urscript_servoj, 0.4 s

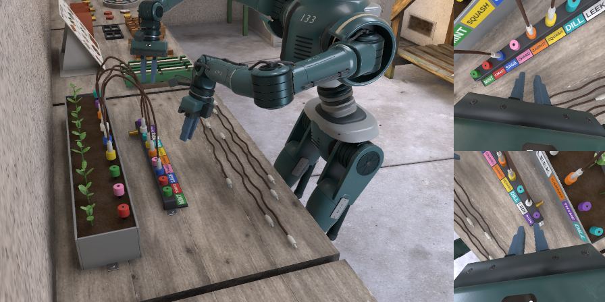R joints 109 48 -113 94 106 -65 -29, 525 -214 185, 16 23 -96, 94 -34 7, 19. L joints 88 24 -100 106 65 -78 41, 469 47 105, 34 0 -94, -67 -70 -25, 19. Torso joints 420. Base. Camera 729 1196 744, -27 -82 -51, -95 31 0
servoj([1.9072, 0.8427, -1.9804, 1.6477, 1.8529, -1.1257, -0.5100]) # right
rq_move(212) # right
servoj([1.5443, 0.4197, -1.7492, 1.8571, 1.1385, -1.3666, 0.7135]) # left
rq_move(212) # left
set_torso([0.420])
set_base([0.000, 0.000, 0.0000])

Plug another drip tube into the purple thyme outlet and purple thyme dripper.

servoj([2.0144, 0.8431, -2.0996, 1.8398, 1.7336, -1.2742, -0.3870]) # right
servoj([1.5872, 0.3764, -1.7937, 1.8248, 1.2975, -1.5074, 0.4948]) # left
set_base([0.000, 0.000, -0.0001])
